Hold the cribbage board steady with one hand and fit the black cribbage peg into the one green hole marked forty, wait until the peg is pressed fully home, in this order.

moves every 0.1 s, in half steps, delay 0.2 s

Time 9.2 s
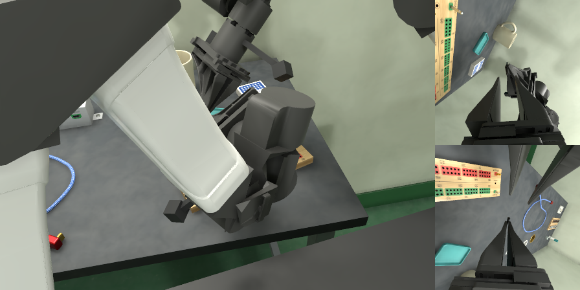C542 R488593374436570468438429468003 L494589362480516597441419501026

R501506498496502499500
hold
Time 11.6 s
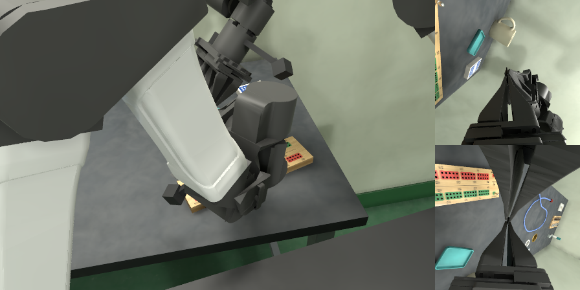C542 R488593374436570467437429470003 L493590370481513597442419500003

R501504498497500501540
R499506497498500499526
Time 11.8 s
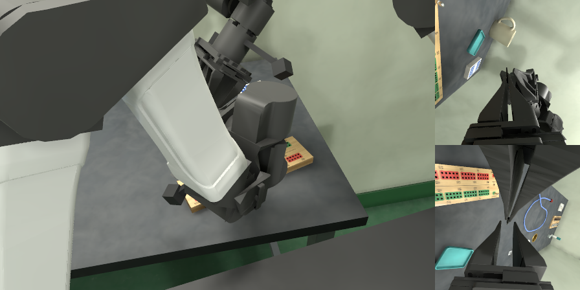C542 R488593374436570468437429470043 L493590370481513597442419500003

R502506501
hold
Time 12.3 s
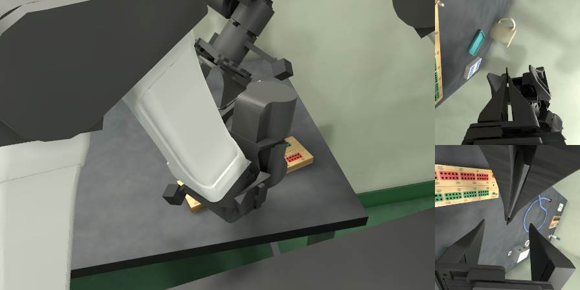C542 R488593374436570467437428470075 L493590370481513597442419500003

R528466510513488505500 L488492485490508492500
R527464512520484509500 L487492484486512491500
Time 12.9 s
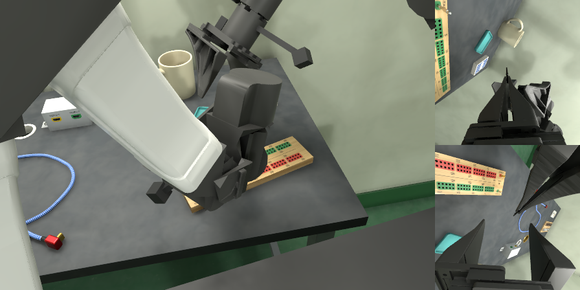C542 R495588376437571468448431450075 L490589368493527596436425516003

R538486506526474510500 L492498497478516485500
R539488504527472512500 L496500499478516485500
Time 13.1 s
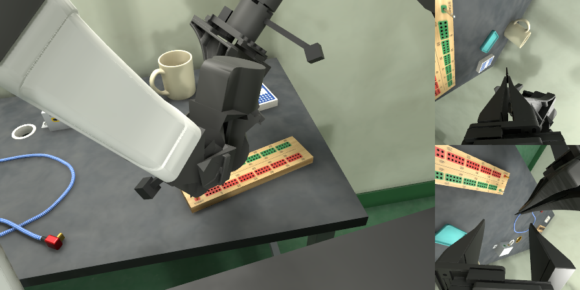C542 R499586377437571468456434439075 L489588368501533594434430525003

R542492503527472512500 L502502501478516485500
R538498506529472513500 L506502502478516485500
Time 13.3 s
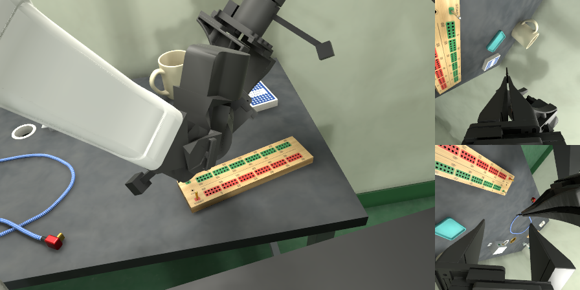C542 R502585377437571469464438430075 L488589367507541591432435535003

R538506506529472513500 L511506506478516485500
R538512507527472512500 L516512508478516485500
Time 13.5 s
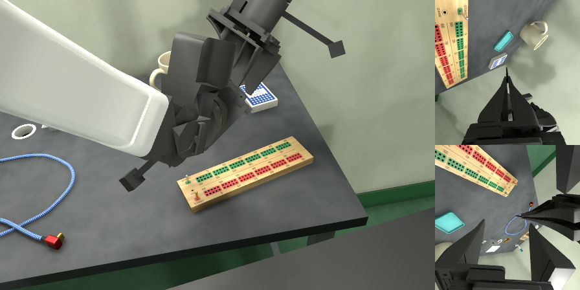C542 R505585378437572469472442423075 L489589368513546588432439541003

R540518506527472512500 L522518510478518485500
R538522506529472513500 L528524510475518487500
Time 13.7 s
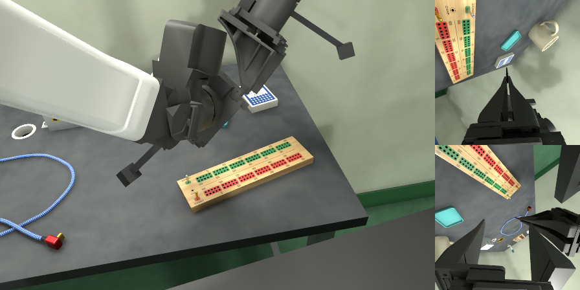C542 R510587378437572470484450415075 L491590368522553582432448551003

R539528504529472513500 L532526512475516487500
R537532503529472513500 L536524511475516487500
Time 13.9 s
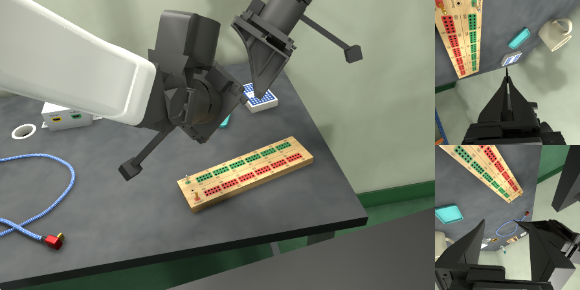C542 R514589379437572470495458409075 L493592369530557576433455560003

R535536504527472512500 L541524511477516487500
R531538503527472514500 L545526512477516487500
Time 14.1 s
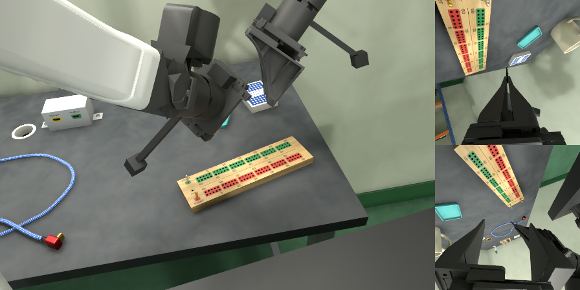C542 R517593379437572471505467406075 L497594371537562570435463567003

R528540504527472514500 L548530515477516487500
R526544505527472514500 L548530515475516487500
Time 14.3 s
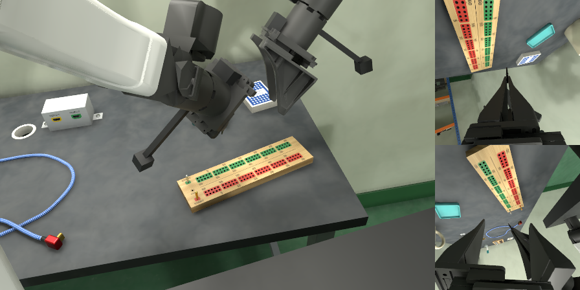C542 R521597379437572471515476404075 L501597372543565563438471573003

R521542506527474514500 L546530513477516487500
R519538505526476512500 L539526510479514488500
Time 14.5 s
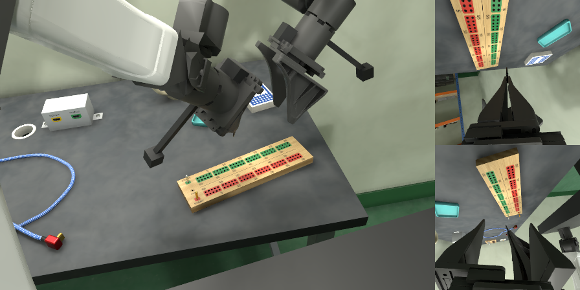C542 R523601379437572472526485405075 L506599373550567555441479578003

R516532502524478511500 L533526510481514489500
R514528503520480509500 L526522512483512489500
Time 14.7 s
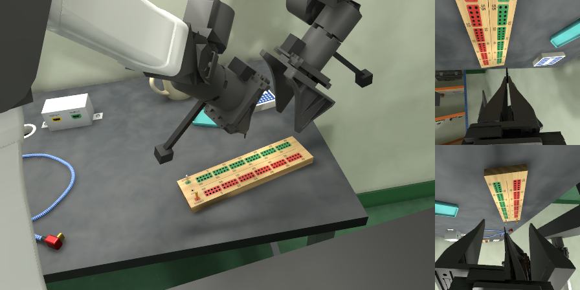C542 R525605380436572472532492406075 L510601374554568550444485581003

R513532500514484507500 L526524512488510493500
R510540502 L526528510
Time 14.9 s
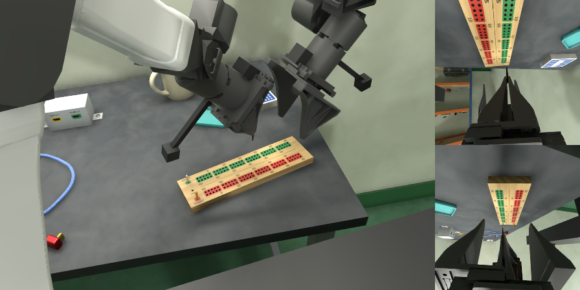C542 R527609380436572473541501409075 L513604376560568542448494585003

R509540499 L520526509
L511516506
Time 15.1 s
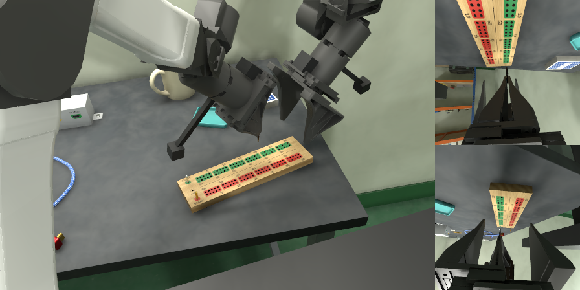C542 R528611380436572473543505410075 L516605376562568539450496586003

R503512497 L508506503
hold
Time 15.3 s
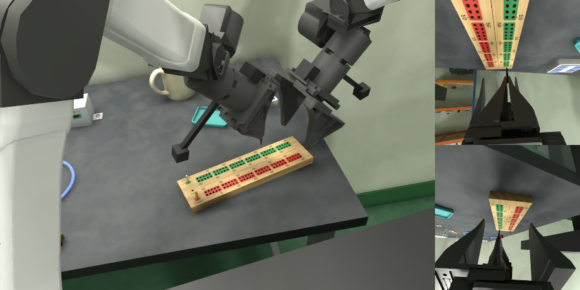C542 R528615380436572473544505410075 L517608377561569538450497586003

hold
R502512501498498499500 L502508501
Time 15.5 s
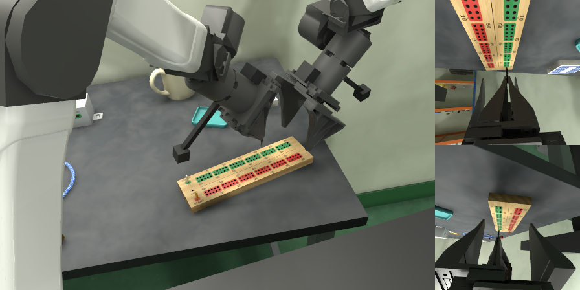C542 R528615380436572473544505410075 L517608377561569538450497586003

R504520501499498497500 L501514498
R502524501 L503516497
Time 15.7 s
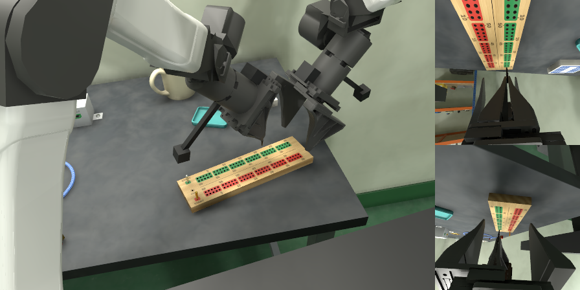C542 R529615380436572473544505410075 L517608377562569538450497586003

R503520503 L506516496500500500500
R504522506 L503518497
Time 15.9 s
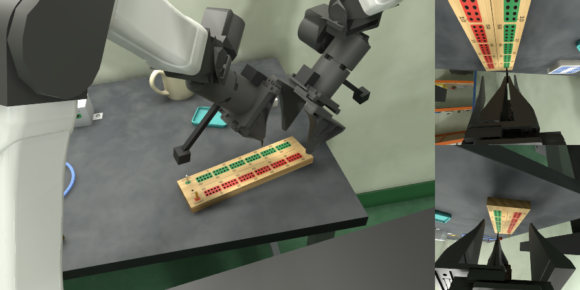C542 R529617380437573472545504411075 L517609377562569539450497586003

R502524501501500498500 L504520495500500500500
R501526498 L503520497501498498500
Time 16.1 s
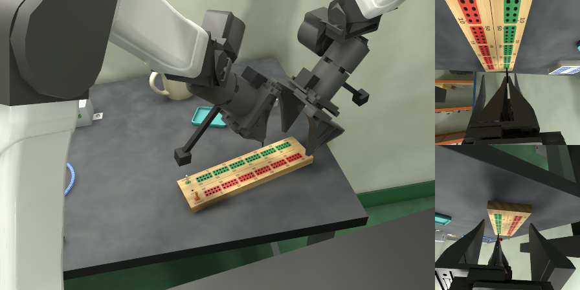C542 R529619380437572472544505411075 L518610377562568539450496586003

R501526496499498497500 L503518497
R499524497 L503516499
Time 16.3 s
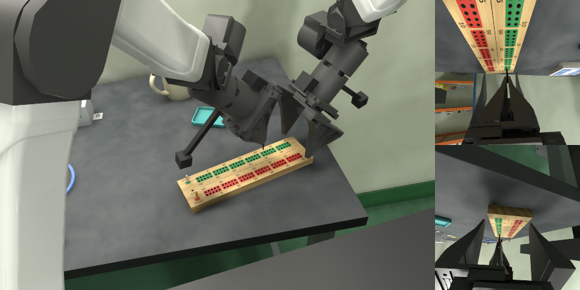C542 R529621380437573472545505411075 L518611377562568539450496586003

R501518498 L503512499502500501500
R499510502 L501510498
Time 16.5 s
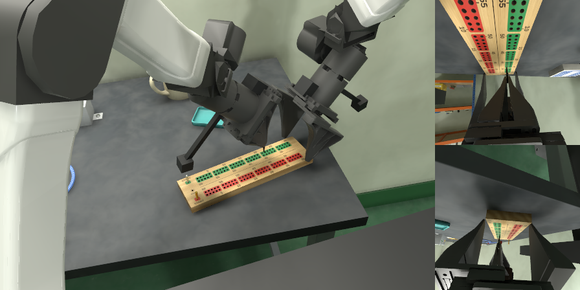C542 R529623380438573471545504411075 L518613377562567540449496586003

hold
hold
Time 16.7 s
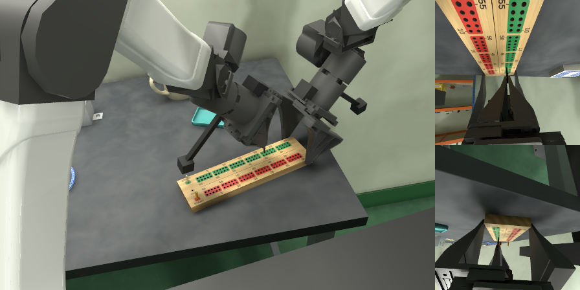C542 R529624380438573471545504411075 L518613377562567540449495586003

hold
R500506500500500500460
R500506500500500500460
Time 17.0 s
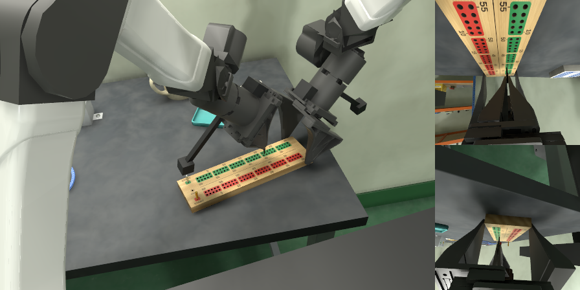C542 R529624380438573471545504411075 L518613377562567540449496586003

R498506499503498499490
R499506497501498498490
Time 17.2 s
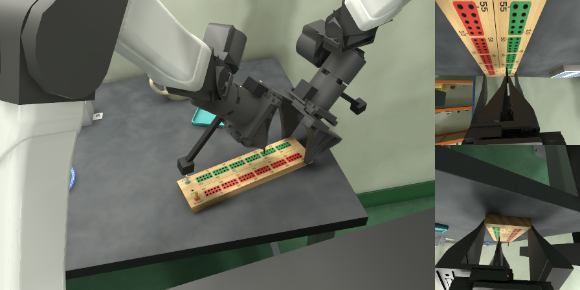C542 R529624380438573472545504411070 L518613377562567540449496586003

R500506500501500498490
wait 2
L499504504500500500500
L497502508
L500504506
hold
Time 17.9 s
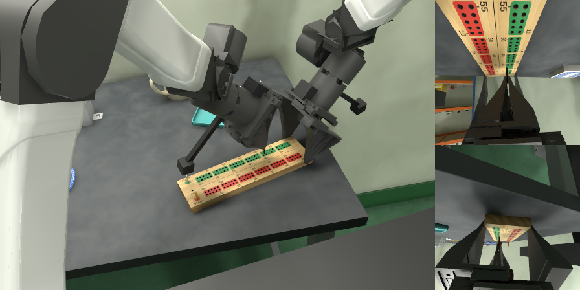C542 R529624380438573471545504411070 L518613377562567540449496586003

L499506504
L498508506
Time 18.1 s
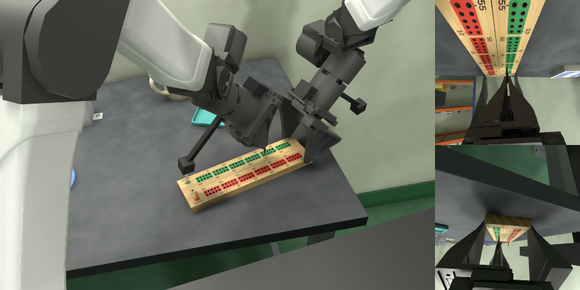C542 R529624380438573471545504411070 L518614377562567540449496586003

L498510506
hold
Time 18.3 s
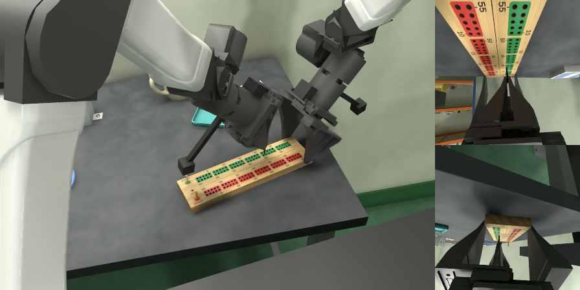C542 R529624380438573471545504411070 L518614377562567540449496586003

L500504504
hold
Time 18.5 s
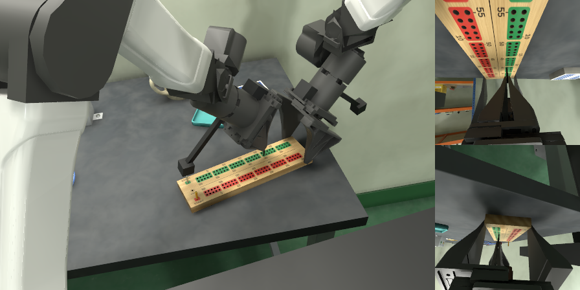C542 R529624380438573471545504411070 L518615378562567540449495586003

hold
hold
L500502500500500500500
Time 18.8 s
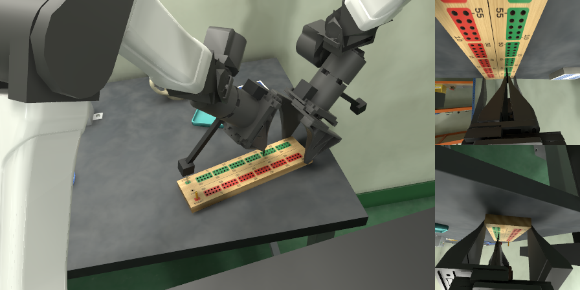C542 R529624380438573471545504411070 L517615378562567540449496586003

L498502499
L494502500
hold
hold
L497504497499500502500
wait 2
L494508498
L494516498497500501500
L494520498
L496524494497500503500
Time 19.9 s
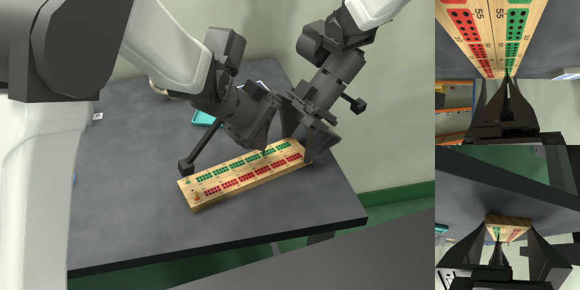C542 R529624380438573471545504411070 L518615378562567540449495586003

L493526495
L489532494494498504500
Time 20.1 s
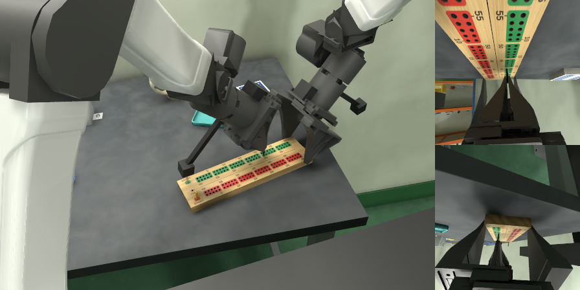C542 R529624380438573471545504411070 L518616378562567540449496586003

L490538488492498505500
L485546482491498507500
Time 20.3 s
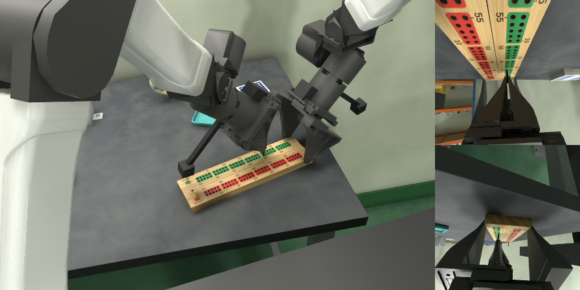C542 R529624380438573471545504411070 L518616378562567540449496586003

L481556472486498510500
L473562464482496515500
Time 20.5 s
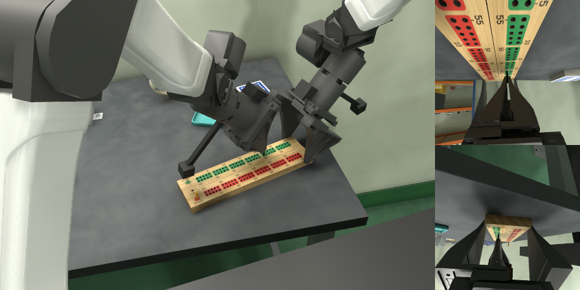C542 R529624380438573471545504411070 L517617378562567540449496586003

L473564462
L468564465
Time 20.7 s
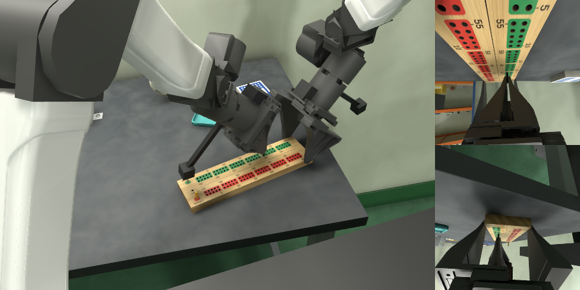C542 R529624380438573472545504411070 L518617378562567540449496586003

L469564463480496514500
L475562465482496515500
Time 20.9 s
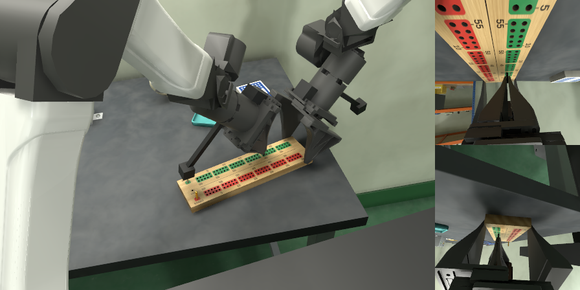C542 R529624380438573472545504411070 L518617377562567540449496586003

L482540479488498508500
L487520495494498504500
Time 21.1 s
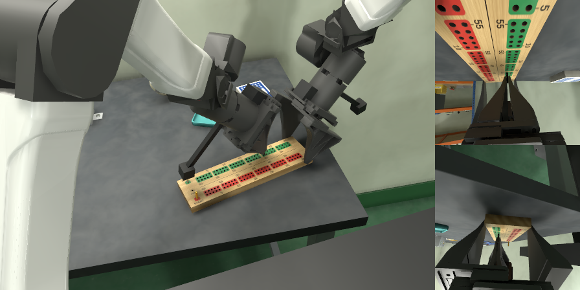C542 R529624380438573472545504411070 L518617377562567540449496586003

L491518495496500505500
L492518493
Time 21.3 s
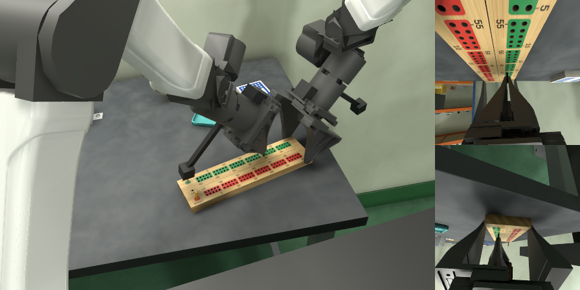C542 R529624380438573472545504411070 L518617378562567540449496586003

hold
hold
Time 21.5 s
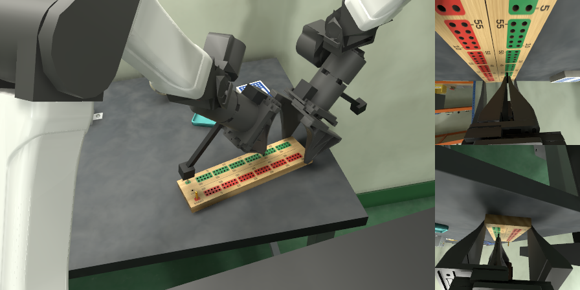C542 R529624380438573472545504411070 L518617378563567540450496586003

L498508499499500502500
L505498504500500500500
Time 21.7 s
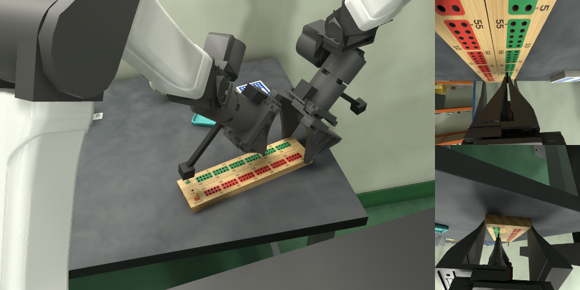C542 R529624380438573472545504411070 L518617378563567540450496586003

L504494508503500499500
L505492508
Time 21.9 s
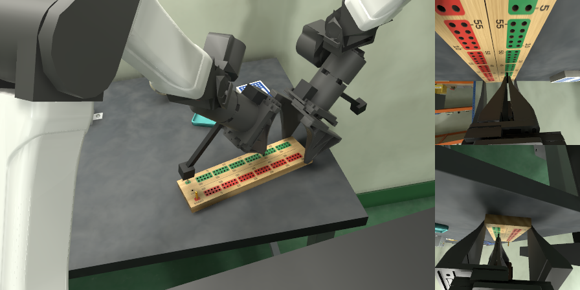C542 R529624380438573472545504411070 L518617377563567540450496586003

hold
hold
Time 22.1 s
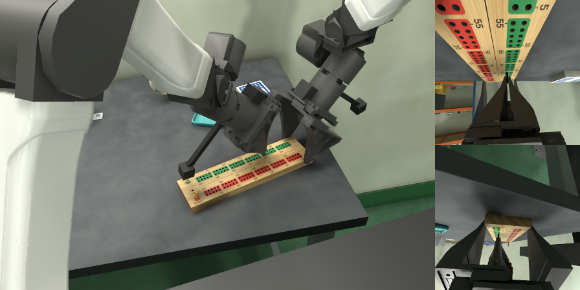C542 R529624380438573472545504411070 L518617377563567540450496586003

L497510497499500502500
L491526484493498506500
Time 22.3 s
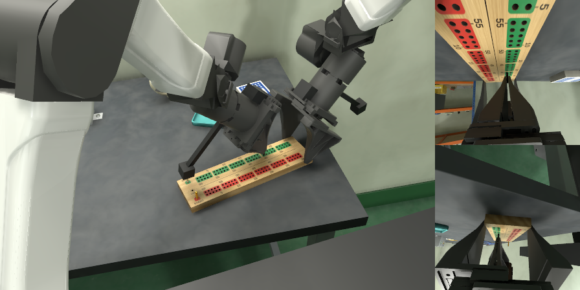C542 R529624380438573472545504411070 L518617377563567540450496586003

L484542473488498508500
L476554468483496511500
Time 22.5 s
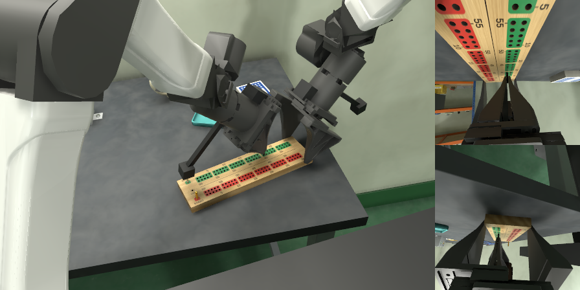C542 R529624380438573472545504411070 L518617377562567540450496586003

L477556464483498511500
L480550467
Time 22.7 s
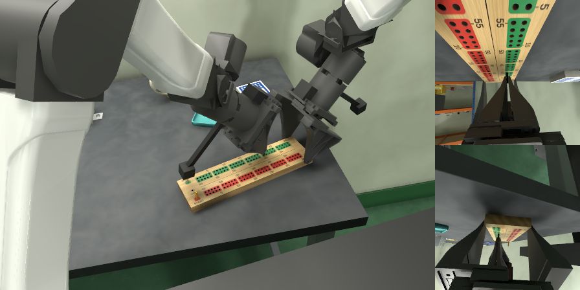C542 R529624380438573472545504411070 L518617378562567540450496586003

L491528479492500505500
L496508492497500501500
L496504494
L496506494497500501500
hold
L500504494
hold
R500506500502498501510 L500504494497500501527
L501502498500500500500
L501500503
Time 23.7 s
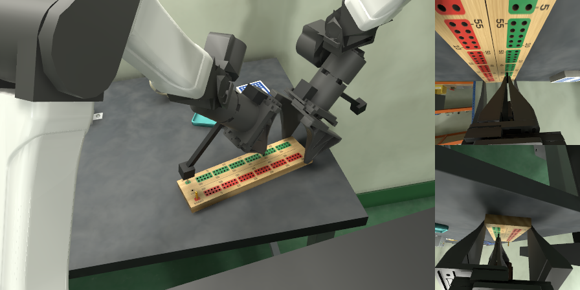C542 R529624380438573472545504411075 L518617377562567540450496586012

R499504497
hold
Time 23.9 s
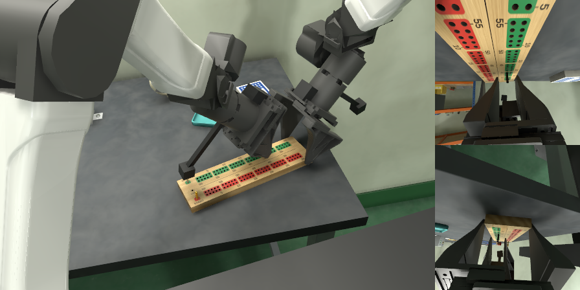C542 R529624380438573472546505411075 L518617378562567540450495586030

L502502501
R502500501 L500498500500500500500
R507474505501502498500 L496472499
R514446509 L495446496
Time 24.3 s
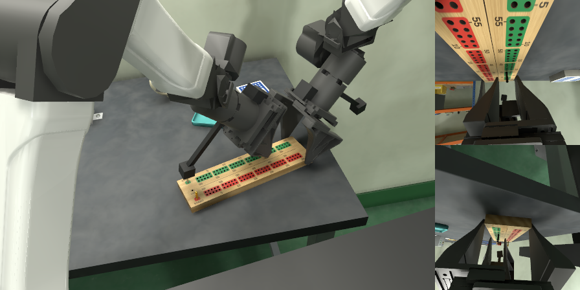C542 R529624380438573472546505411075 L518617378562567540449495586030

R518426515504502501500 L489430490
R521422518503502503500 L480428484
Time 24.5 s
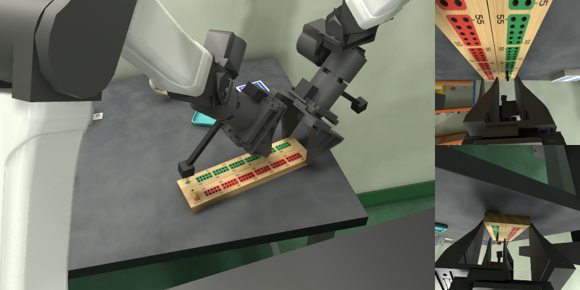C542 R530622380438573471545503411075 L517615377562568540449496586030

R527426514 L473432481
R531432514 L467438479
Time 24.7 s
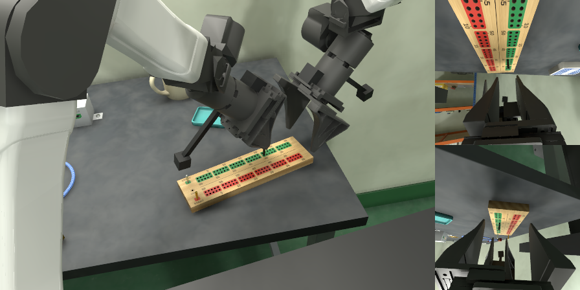C542 R532615381438573473545504411075 L516608376562568540450496586030

R529438513 L468448477
R523446513 L472458477
